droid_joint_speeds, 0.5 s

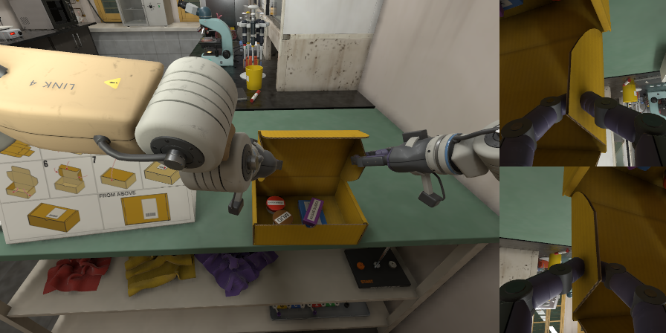R joints 120 64 -104 129 -49 -23 39, 503 -265 175, 77 29 -57, -36 93 0, 0, tips 0 -5 144, 0 8 145. L joints 116 -4 -96 98 -70 -34 80, 503 -53 175, 76 -30 -57, 37 93 1, 0, tips 0 5 143, 0 -8 146. Torso joints 382. Base. Head -3 38. Camera 120 -7 463, 78 -4 -62, -5 -100 0

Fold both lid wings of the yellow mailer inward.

[0.05, -0.12, 0.01, 0.04, -0.13, -0.07, 0.23, 1.00, 0.000, 0.000, 0.000, 0.000, -0.001, -0.003, -0.01, 0.08, 0.01, 0.04, 0.08, 0.03, -0.12, 1.00, 0.000, 0.002, 0.002, 0.000, 0.000, -0.003, 0.000, 0.000, 0.000, 0.000, 0.00, 0.00]
